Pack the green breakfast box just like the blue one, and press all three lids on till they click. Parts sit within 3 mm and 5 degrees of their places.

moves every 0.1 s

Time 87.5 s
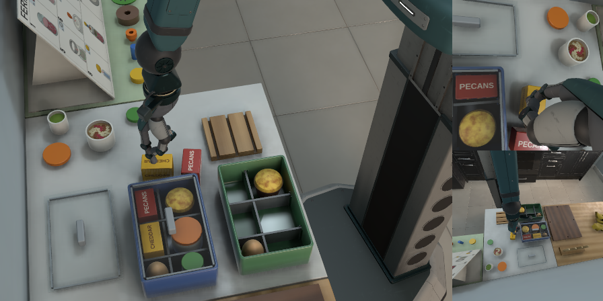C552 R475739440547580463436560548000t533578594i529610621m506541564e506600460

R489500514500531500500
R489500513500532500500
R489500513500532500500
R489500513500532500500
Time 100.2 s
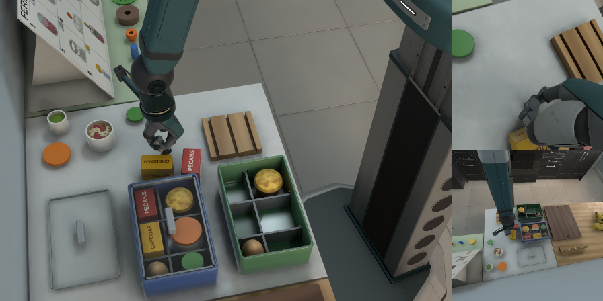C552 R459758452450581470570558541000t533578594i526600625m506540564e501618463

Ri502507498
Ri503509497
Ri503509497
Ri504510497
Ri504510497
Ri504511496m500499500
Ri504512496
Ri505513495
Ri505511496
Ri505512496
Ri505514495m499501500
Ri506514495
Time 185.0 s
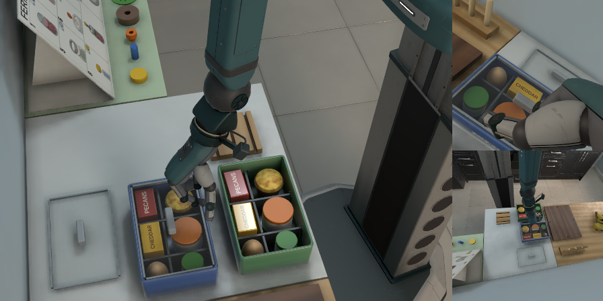C552 R486742414530594483405528486000t562538616i520545619m506537569e515599442

R468500501495528489500
R468500501496528489500t501500500
R468500501496528490500
R468501501497528490500
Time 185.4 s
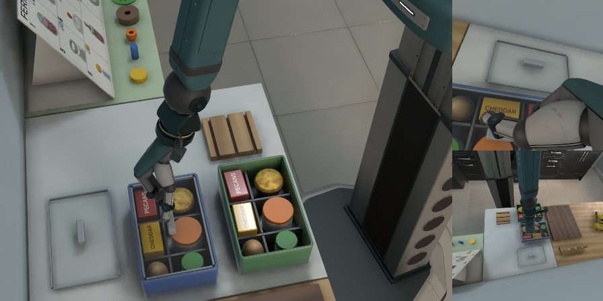C552 R472742413533587463413543524000t563538616i520545619m506537569e512602446

R468500500497529490500
R468500500497529491500
R468500500498529491500
R468501500499529491500
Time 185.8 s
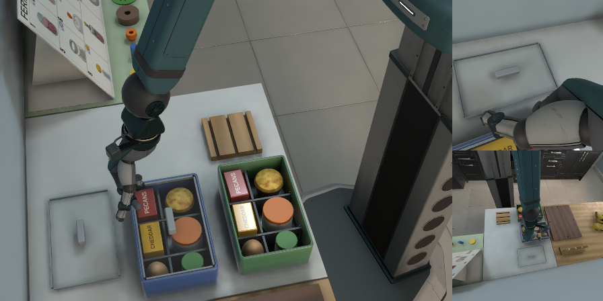C552 R458741412525581447439556556000t563538616i520545619m506537569e508609448

R468500499499529491500
R468500499500529492500
R468500499501529492500
R469500498501529492500
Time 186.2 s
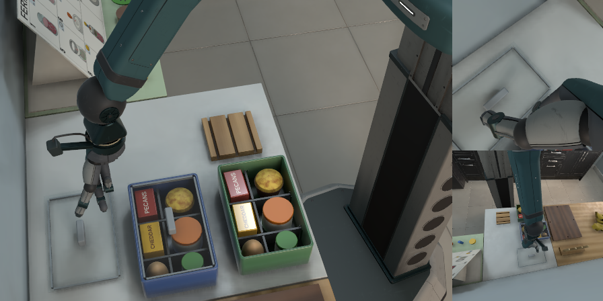C552 R443742411510579439477561576000t563538616i520545619m506537569e506619450

R473500498502526494500
R478500498502521495500
R487499498501512497500
hold
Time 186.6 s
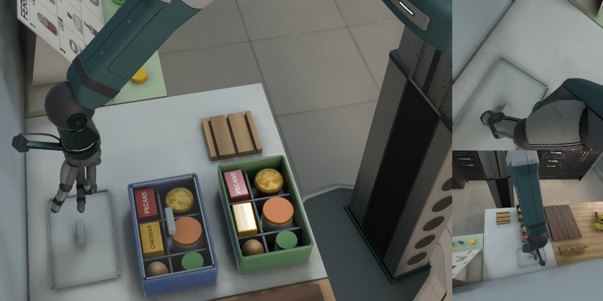C552 R435741411500580440501560580000t563538616i520545619m506537569e505632450

hold
hold
R500503500
R500509500e500508500
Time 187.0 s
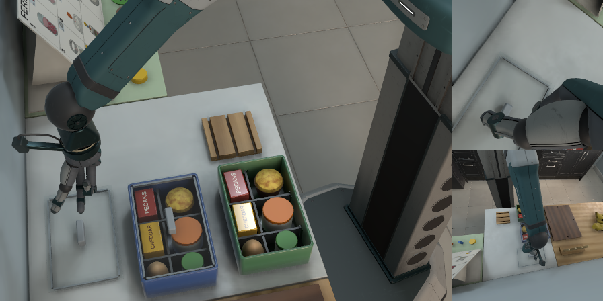C552 R435742411500580440501560580000t563538616i520545619m506537569e505633450

R500517500e500516500
R500523500e500522500
R500525500e500524500
R500523500e500522500
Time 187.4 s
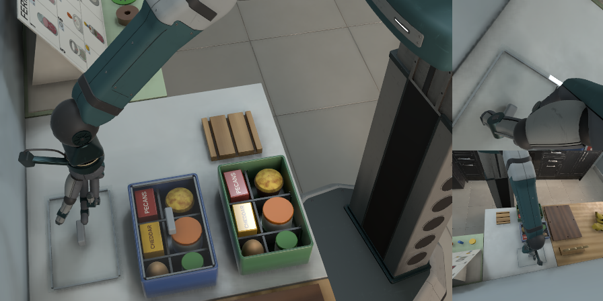C552 R435753411500580440501560580000t563538616i520545619m506537569e505642450

R500518500e500517500
R500510500
R500502500
hold
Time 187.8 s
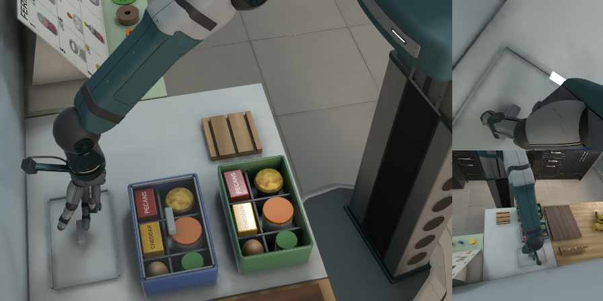C552 R435756411500580440500560580000t563538616i520545619m506537569e505647450

hold
hold
Rt496513497i500496497
hold
Rt497511497i500497497
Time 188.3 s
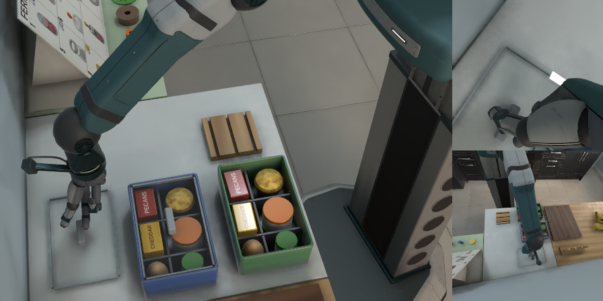C552 R435756411500580440500560580000t560549614i520542617m506537569e505647450

Rt498507498
Rt498504498
hold
Rt499502499
Rt499501499
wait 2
